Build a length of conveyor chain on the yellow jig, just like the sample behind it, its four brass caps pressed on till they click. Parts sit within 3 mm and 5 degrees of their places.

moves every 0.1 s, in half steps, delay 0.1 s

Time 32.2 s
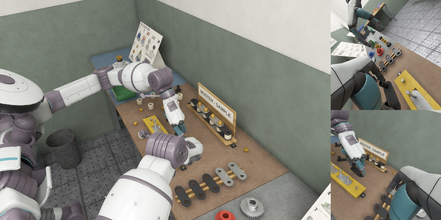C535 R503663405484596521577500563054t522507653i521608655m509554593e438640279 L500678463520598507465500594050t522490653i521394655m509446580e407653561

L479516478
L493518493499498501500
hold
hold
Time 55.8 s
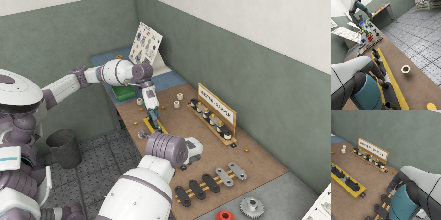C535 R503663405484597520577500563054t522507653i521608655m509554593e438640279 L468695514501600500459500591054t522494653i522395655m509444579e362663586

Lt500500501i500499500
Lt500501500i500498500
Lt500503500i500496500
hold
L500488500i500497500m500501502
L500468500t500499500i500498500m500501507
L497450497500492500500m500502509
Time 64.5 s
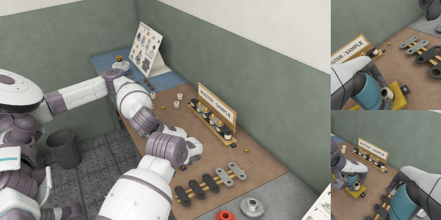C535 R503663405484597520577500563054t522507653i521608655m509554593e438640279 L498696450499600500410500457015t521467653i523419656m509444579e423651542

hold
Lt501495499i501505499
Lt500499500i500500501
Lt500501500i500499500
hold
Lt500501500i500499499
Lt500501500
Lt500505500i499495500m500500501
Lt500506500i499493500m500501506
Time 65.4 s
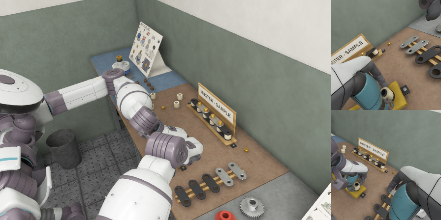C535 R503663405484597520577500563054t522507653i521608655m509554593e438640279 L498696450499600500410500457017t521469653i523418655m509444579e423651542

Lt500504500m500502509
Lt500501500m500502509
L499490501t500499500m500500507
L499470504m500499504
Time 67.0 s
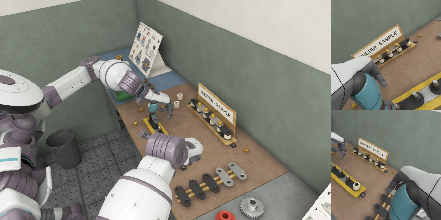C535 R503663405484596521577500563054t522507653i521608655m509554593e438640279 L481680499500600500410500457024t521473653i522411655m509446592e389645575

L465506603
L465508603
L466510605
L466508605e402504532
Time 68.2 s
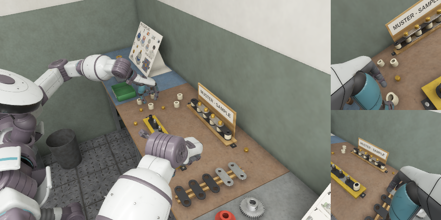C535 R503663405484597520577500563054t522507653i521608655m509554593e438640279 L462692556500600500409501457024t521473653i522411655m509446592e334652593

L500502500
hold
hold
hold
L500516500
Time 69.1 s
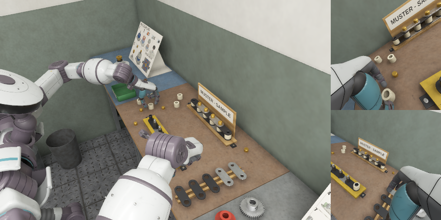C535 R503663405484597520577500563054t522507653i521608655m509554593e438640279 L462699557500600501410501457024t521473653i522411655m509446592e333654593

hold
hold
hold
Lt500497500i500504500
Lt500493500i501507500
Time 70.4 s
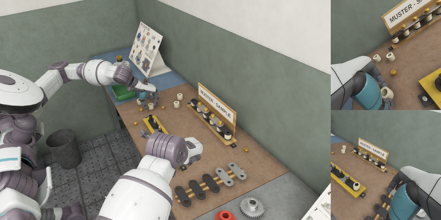C535 R503663405484597520577500563054t522507653i521608655m509554593e438640279 L462701556501600501410501457012t521466653i523420654m509446589e333655593

L507460471i501509498m500500496
L513452444m500500496
L521452421
L525458408m500500496e575480490
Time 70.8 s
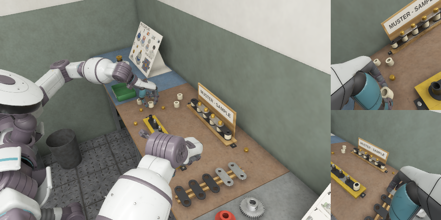C535 R503663405484597520577500563054t522507653i521608655m509554593e438640279 L463693550501600501410501457012t522465653i523420655m509446584e338653592

L524464403
L524466403
L524472403m500499498
L526470401e591480472
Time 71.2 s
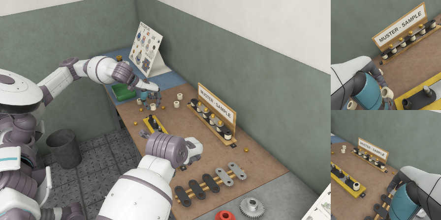C535 R503663404484597520577500563054t522507653i521608655m509554593e438640279 L469685530501600501410501457012t522465653i523420655m509446581e355650589

L527474400e592476468
L526476398e595480462
L524486403e589488460
L523496410e582494458
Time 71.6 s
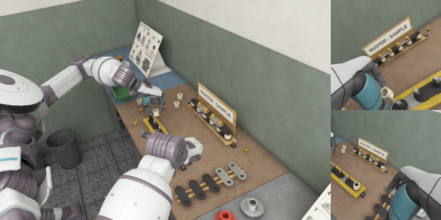C535 R503663405484597520577500563054t522507653i521608655m509554593e438640279 L474679509501600501410501457013t522465653i523420655m509445579e374646582

L518510430e561498466
L510522460
L504520484
hold
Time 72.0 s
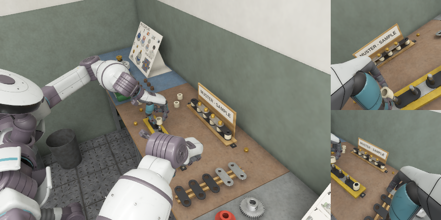C535 R503663404484597520577500563054t522507653i521608655m509554593e438640279 L478680494500600501410501457013t522465653i523420655m509445579e388645575

hold
hold
hold
hold
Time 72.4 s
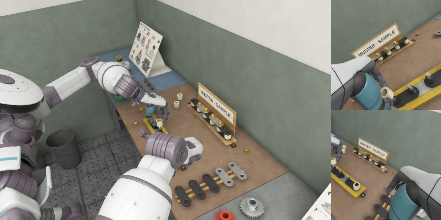C535 R503663405484597520577500563054t522507653i521608655m509554593e438640279 L478682493501600501410501457013t522465653i523420655m509445579e388646575

L500500500
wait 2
L500502497
L498504496501502499500
L497518497
L499530499501500499500
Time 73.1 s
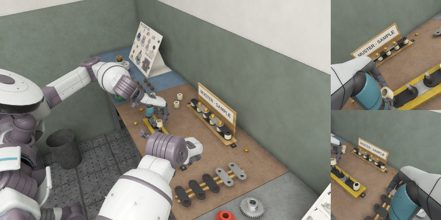C535 R503663404484597520577500563054t522507653i521608655m509554593e438640279 L478683493501600501409502458013t522465653i523420655m509445579e388646575

L500532500
L500526500
L500528500
L500532500
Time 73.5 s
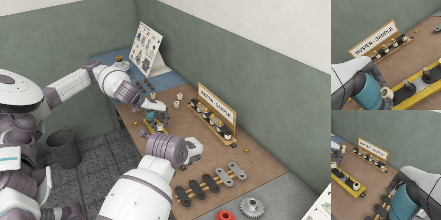C535 R503663405484597520577500563054t522507653i521608655m509554593e438640279 L478689493502600502409502458013t522465653i523420655m509445579e388650575

L500532500e496512504
L500528500e496508504
L500516500
L500504500
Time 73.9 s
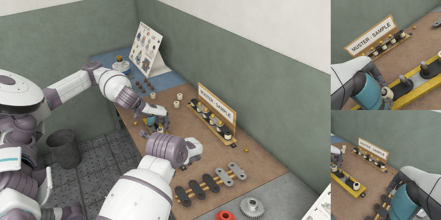C535 R503663405484597520577500563054t522507653i521608655m509554593e438640279 L478696493501600502409502458013t522465653i523420655m509445579e387653576

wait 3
Lt500496499i500504499
Lt500499500i500500501
Lt500501500i500499500
hold
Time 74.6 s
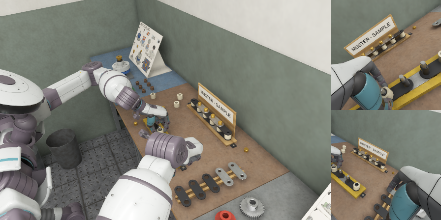C535 R503663405484597520577500563054t522507653i521608655m509554593e438640279 L478696493502600502409502458014t521466653i523419655m509445579e387653576

Lt500501500i500500499
Lt500501500i500499500
Lt500505500i499495500m500500501
Lt500506500i499494500m500501507
Lt500504500m500500507
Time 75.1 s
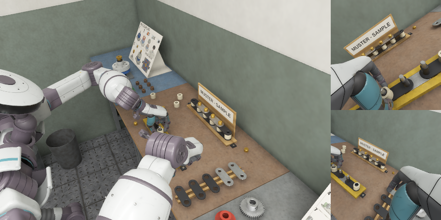C535 R503663405484597520577500563054t522507653i521608655m509554593e438640279 L478696493502600502409502458017t521468653i523416655m509445579e387653576

Lm500500508
L500490500m500500507
L499472501m500501504
L495454514m499500503
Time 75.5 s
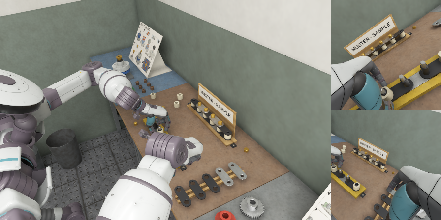C535 R503663405484597520577500563054t522507653i521608655m509554593e438640279 L478695493502600502409502458023t521472653i522412655m509446589e387653576

L486440533t500500501
L475446556m500499502e445472531
L465472579499500501500e420484540
L460494594e401496545
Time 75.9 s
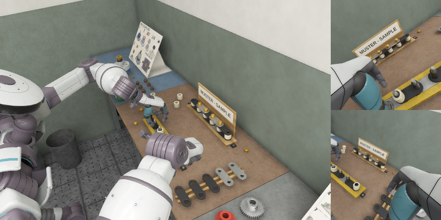C535 R503663404484596521577500563054t522507653i521608655m509554593e438640279 L476685497502600502409502458024t521473653i522411655m508446592e381648579

L459506598e396506543
L462506598e395506537
L461510595
L460510594
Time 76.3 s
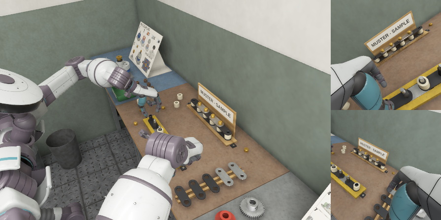C535 R503663405484596521577500563054t522507653i521608655m509554593e437640279 L466684520501600501409502458024t521472654i522411655m509445593e360648588

L459508595
L460506596e399498516
L460508596
L459508595
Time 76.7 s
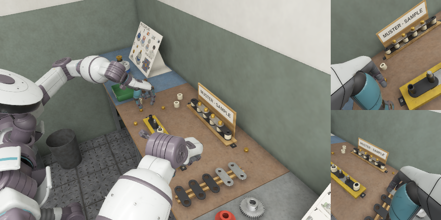C535 R503663405484596521577500563054t522507653i521608655m509554593e437640279 L459686537501600501409502458024t521472654i522411655m509445593e338650592

L459510595
L463510594
L464514586499500501500
L470518571
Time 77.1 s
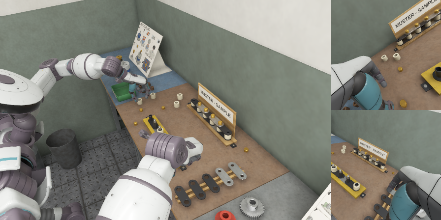C535 R503663405484596521577500563054t522507653i521608655m509554593e437640279 L449688560501600501409501458024t521472654i522411655m509445593e319650593

L481522548
L491522524
hold
hold
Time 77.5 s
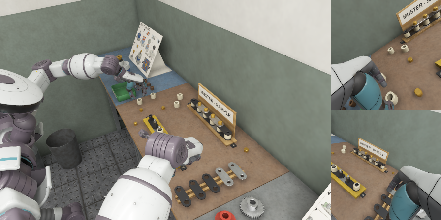C535 R503663405484597520577500563054t522507653i521608655m509554593e437640279 L444692571500600500409501458024t521472654i522411655m509445593e310651592

hold
hold
hold
L499518499500498500500e497496500
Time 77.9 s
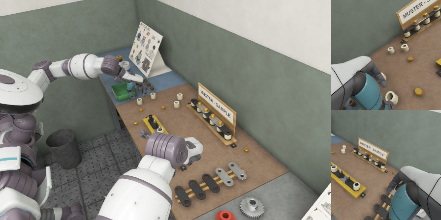C535 R503663405484597520577500563054t522507653i521608655m509554593e438640279 L444693571500600501409501458024t521472654i522411655m509445593e310651592

L499534499
L500536500
L500532500
L500520500
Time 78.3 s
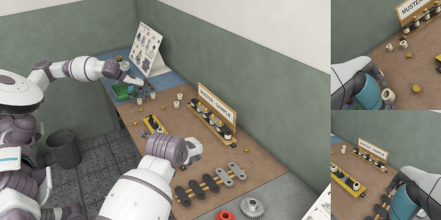C535 R503663404484597520577500563054t522507653i521608655m509554593e438640279 L444698571500600501410501457024t521472654i522411655m509445593e309651592

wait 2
Lt500497500i500502500
Lt500494500i500505500
Lt500491499i501508500
Lt500489500i501510500
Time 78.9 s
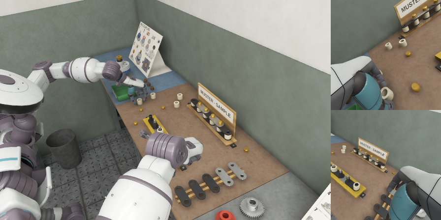C535 R503663405484597520577500563054t522507653i521608655m509554593e438640279 L444700571500600501410501457020t521470654i522413655m509445593e309652592

Lt500490500i501510500
Lt501499499i501502499m500500499
Lt501495497i501506497m500500496
Lt501492497i501509497
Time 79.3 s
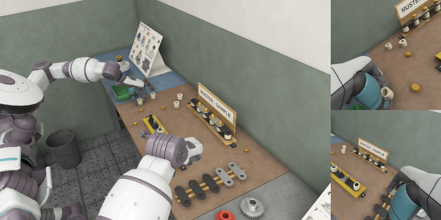C535 R503663404484597520577500563054t522507653i521608655m509554593e438640279 L444700571501600501410501457013t521465654i523418656m509445593e309652592

L501498499i501508498m500500496
L504488487t501491498i501508498m500500496
L511476470i501509498m500500496
L523466445m500500496
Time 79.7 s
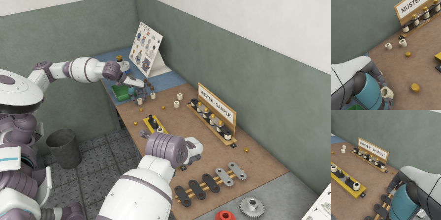C535 R503663405484597520577500563054t522507653i521608655m509554593e438640279 L444699570500600501410501457012t521465653i523419654m509445587e310652592

L532462426
L537462412m500500496e581492504
L540464406e588490502
L540464404m500500496e595488497
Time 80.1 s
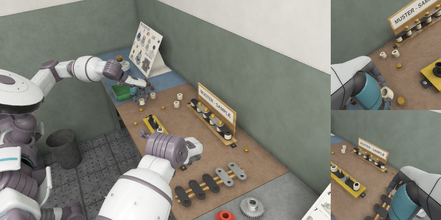C535 R503663405484597520577500563054t522507653i521608655m509554593e438640279 L451692556501600501410501457012t521465653i523419654m509445583e322651593

L540466406e599492493
L540466406e600488489
L540468404e605486483
L540468404e604482479
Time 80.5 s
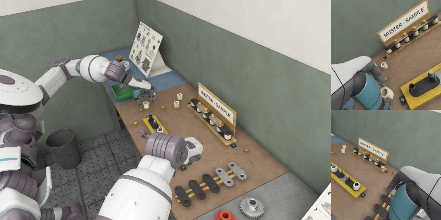C535 R503663405484597520577500563054t522507653i521608655m509554593e438640279 L459685536501600501410501457012t521465653i523419654m509445579e343649592

L540474404e602482475
L540484409500502500500
L535498418
L523512445
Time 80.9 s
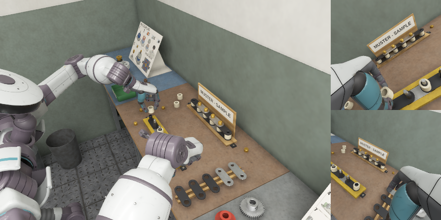C535 R503663404484597520577500563054t522507653i521608655m509554593e438640279 L468679515501600501410501457012t521465653i523419654m509445579e365646586

L512522473
L502518491
hold
hold
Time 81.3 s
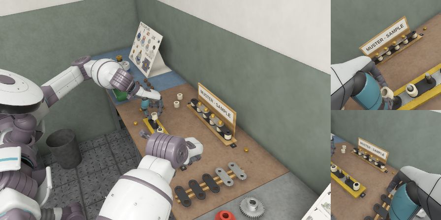C535 R503663404484597520577500563054t522507653i521608655m509554593e438640279 L471682507500600501409500458012t521465653i523419654m509445579e373647583

hold
hold
hold
hold
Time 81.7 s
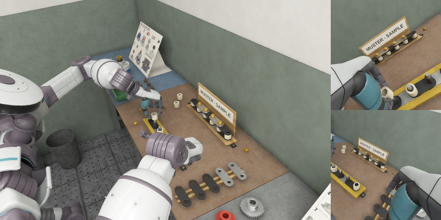C535 R503663405484597520577500563054t522507653i521608655m509554593e438640279 L471682507500600500409501458012t521465653i523419654m509445579e373647583

L499502499
L499508499
L499520499500498500500
L500530500e500508500
L500530500
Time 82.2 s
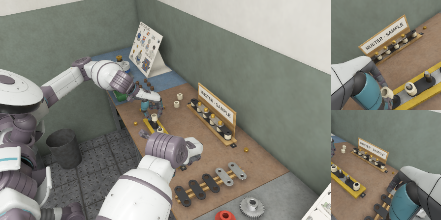C535 R503663404484597520577500563054t522507653i521608655m509554593e438640279 L471685507500600500410501457012t521465653i523419654m509445579e373649583

L500524500
L500526500
L500532500
L500532500
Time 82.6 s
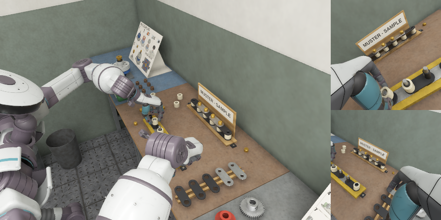C535 R503663404484597520577500563054t522507653i521608655m509554593e438640279 L471691507500600500410501457012t521465653i523419654m509445579e373651583

L500526500
L499514499
L499504499
L500500500
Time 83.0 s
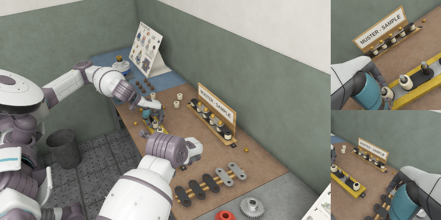C535 R503663405484597520577500563054t522507653i521608655m509554593e438640279 L471696507500600500410501457012t521465653i523419654m509445579e372654583

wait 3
Lt501495499i501504499
Lt500499500i500501500
Lt500501500i500499500
Lt500501500
Lt500501500i500499500
Lt500501500i500499500
Lt500505500i499495500m500500501
Lt500505500i499495500m500501507
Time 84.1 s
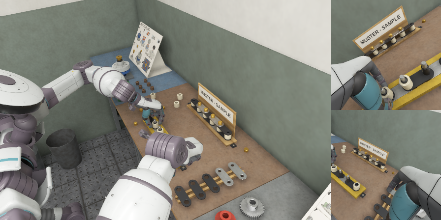C535 R503663405484597520577500563054t522507653i521608655m509554593e438640279 L471696507501600501410501457015t521467653i523417655m509445579e372654583

Lm500500507
Lm500500508
Lm500500507
Lm500500503
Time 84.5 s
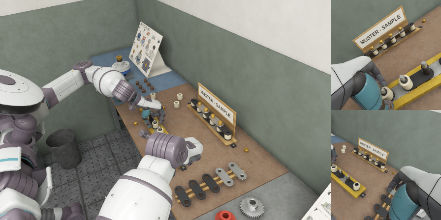C535 R503663405484597520577500563054t522507653i521608655m509554593e438640279 L471696507500600501410501457022t521471653i522412655m509446585e372654583

L500488500m499500503
L500468500m499500502e499478501
L499444507e494464503
L497422521m500500501
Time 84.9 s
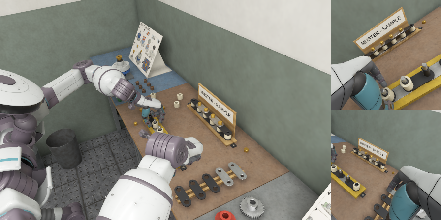C535 R503663405484597520577500563054t522507653i521608655m509554593e438640279 L471693507501600500410501457022t521472653i522412655m508446591e372652583

L495430550t500501500
L494460584
L492492607e420502527
L489508612e412506528
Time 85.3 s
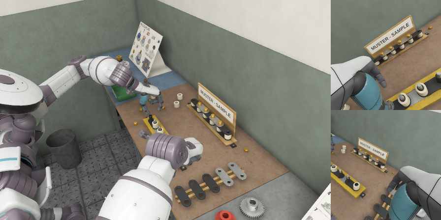C535 R503663404484596521577500563054t522507653i521608655m509554593e437640279 L470680514501600501410501457023t521472653i522412655m508446592e365647586

L489514612e413506523
L490516611
L490516611
L490518611
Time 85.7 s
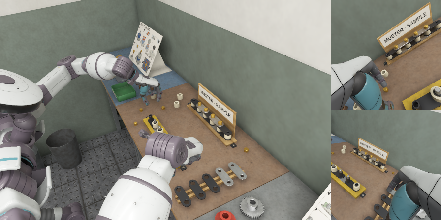C535 R503663405484596521577500563054t522507653i521608655m509554593e438640279 L468682541500600500410500457023t521472653i522412655m508446592e348648591

L489518612e435506508
L489518612e444502505
L490518608e451504503
L492522604e460506502
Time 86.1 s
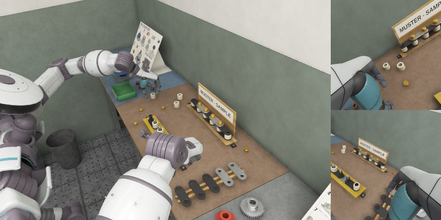C535 R503663405484596521577500563054t522507653i521608655m509554593e438640279 L465686565500600500410500457023t521472653i522412655m508446592e334650593

L492526585e466506501
L497528557501502499500
L498524528
L499512510
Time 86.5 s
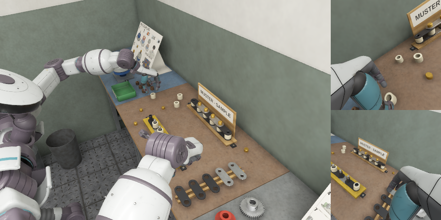C535 R503663405484597520577500563054t522507653i521608655m509554593e438640279 L464690582500600500410500457023t521472653i522412655m508446592e327651593

hold
hold
hold
hold
